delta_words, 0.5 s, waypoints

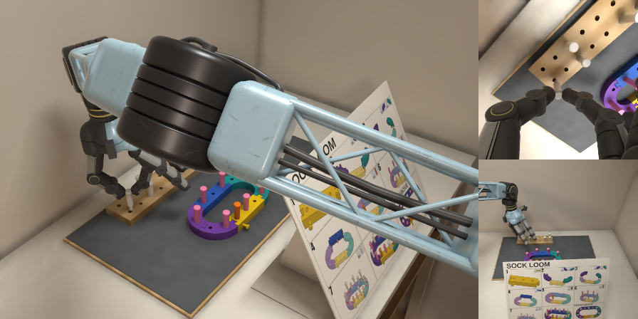R -208 732 899, 12 99 3, 98 -12 17, 9, tips 0 -17 175, 30 113 166, 0 15 177, -30 113 166. Base. Camera 823, 1 59 81, 100 -2 0

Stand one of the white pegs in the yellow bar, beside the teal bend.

R right 81 up 48 away 11 cw 2 close 9t500510496i500485509m500486494r500485509
